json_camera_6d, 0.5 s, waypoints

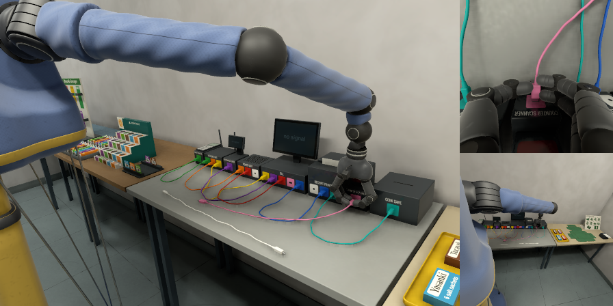R 415 175 1076, 5 93 37, -70 -23 67, 7, tips 0 -17 159, 15 9 160, -15 16 161. Base. Camera 570, -9 -95 -31
{"arm": {"position": [0.415, 0.175, 1.076], "rotation": [-0.710, 0.298, -0.638, -0.702, -0.230, 0.674], "gripper": 0.007, "thumb": [0.000, -0.017, 0.159], "index": [0.015, 0.009, 0.160], "middle": [-0.015, 0.016, 0.161]}, "base": [0.000, 0.000, 0.000]}

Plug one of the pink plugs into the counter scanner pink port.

{"arm": {"position": [0.424, 0.171, 1.085], "rotation": [-0.708, 0.309, -0.634, -0.703, -0.229, 0.673], "gripper": 0.000, "thumb": [0.000, 0.004, 0.146], "index": [0.015, -0.008, 0.150], "middle": [-0.015, -0.002, 0.151]}, "base": [0.000, 0.000, 0.000]}
